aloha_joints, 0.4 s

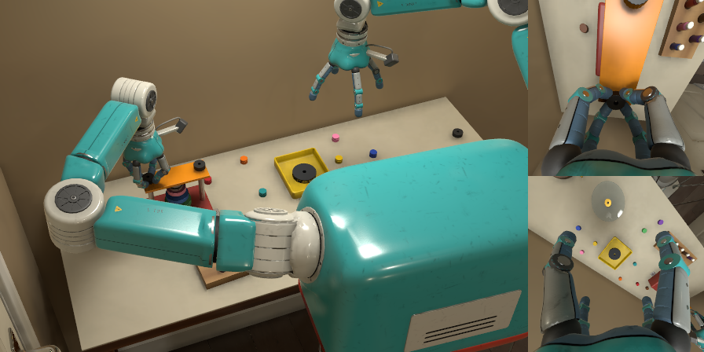R joints 143 25 -118 80 -27 71 146, 419 11 305, 0 0 -100, 0 100 0, 126, tips 0 -73 123, 72 0 123, 0 72 123, -72 0 123. L joints 55 89 -46 107 -83 92 -89, 411 442 169, 0 -1 -100, -52 -86 1, 17, tips 0 15 122, 15 0 122, 0 -16 122, -15 0 122. Torso joints 408. Base. Camera -665 475 1230, 68 -18 -71, -26 -97 0
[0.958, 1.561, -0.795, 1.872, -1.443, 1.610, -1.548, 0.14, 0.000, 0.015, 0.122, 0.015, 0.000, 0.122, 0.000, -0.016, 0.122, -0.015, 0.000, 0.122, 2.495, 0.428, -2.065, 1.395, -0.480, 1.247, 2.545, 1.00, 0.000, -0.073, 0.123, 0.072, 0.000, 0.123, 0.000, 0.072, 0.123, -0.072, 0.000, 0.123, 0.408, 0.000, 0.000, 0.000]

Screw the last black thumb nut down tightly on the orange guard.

[0.962, 1.558, -0.795, 1.868, -1.443, 1.614, -2.495, 0.02, 0.000, -0.009, 0.105, -0.018, 0.000, 0.096, 0.000, 0.018, 0.096, 0.019, 0.000, 0.095, 2.495, 0.428, -2.065, 1.396, -0.480, 1.245, 2.546, 1.00, 0.000, -0.073, 0.123, 0.072, 0.000, 0.123, 0.000, 0.072, 0.123, -0.072, 0.000, 0.123, 0.409, 0.000, 0.000, 0.000]
